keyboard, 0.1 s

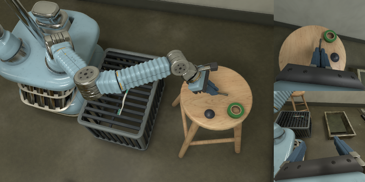R -794 799 372, 71 65 -27, -19 -19 -96, 94. L 183 933 421, 64 75 -18, -27 0 -96, 7. Camera 1441, -12 90 42, 99 13 0

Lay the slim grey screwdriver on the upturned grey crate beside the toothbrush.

L> x7
